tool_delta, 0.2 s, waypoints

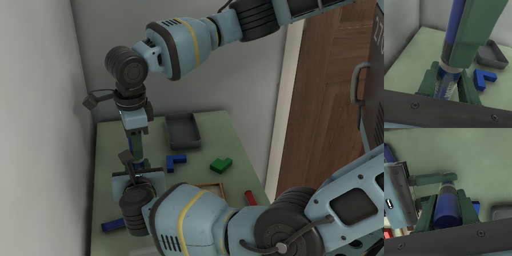R -132 535 694, 1 100 -1, -31 1 95, 32. L -133 588 699, -16 25 96, 99 0 16, 30. Base. Camera 1405, 0 57 82, 100 1 0

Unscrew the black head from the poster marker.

R501500499500501501515 L499501500500500500470 B500500500
